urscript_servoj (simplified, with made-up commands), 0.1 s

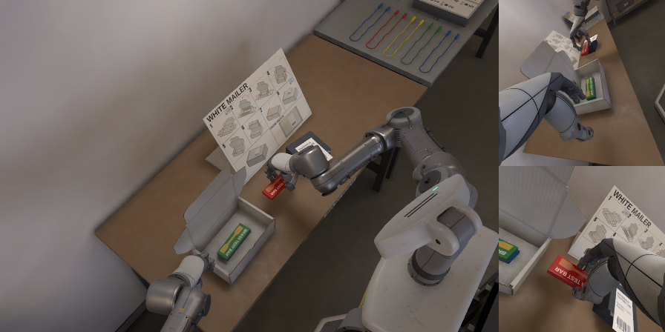R joints 35 56 -55 135 23 -91 82, 544 -225 124, 0 0 -100, 99 -14 0, 37, tips 14 24 134, 26 77 135, 7 77 135, -11 47 60. L joints 84 76 -103 129 86 -21 -5, 529 187 162, 1 -6 -100, -32 95 -6, 62, tips 12 -12 134, 26 -90 136, 7 -90 136, -11 -43 71. Torso joints 754. Base. Camera 96 428 1376, 37 -43 -82, -81 -58 -7
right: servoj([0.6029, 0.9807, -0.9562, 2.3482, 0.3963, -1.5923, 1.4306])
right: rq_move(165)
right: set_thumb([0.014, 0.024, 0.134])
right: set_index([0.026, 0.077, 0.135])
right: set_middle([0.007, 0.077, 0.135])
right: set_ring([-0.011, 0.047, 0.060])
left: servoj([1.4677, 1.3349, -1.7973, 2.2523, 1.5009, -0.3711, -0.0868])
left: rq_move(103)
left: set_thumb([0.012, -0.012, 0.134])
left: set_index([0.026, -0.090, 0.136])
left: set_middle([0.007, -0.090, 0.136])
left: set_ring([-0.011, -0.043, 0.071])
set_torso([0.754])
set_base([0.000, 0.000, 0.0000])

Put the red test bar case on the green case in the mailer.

right: servoj([0.6780, 0.8470, -1.0263, 2.3195, 0.3683, -1.6836, 1.4575])
right: rq_move(201)
right: set_thumb([0.013, 0.044, 0.129])
right: set_index([0.025, 0.066, 0.133])
right: set_middle([0.006, 0.069, 0.132])
left: servoj([1.4666, 1.3353, -1.7975, 2.2526, 1.4999, -0.3697, -0.0871])
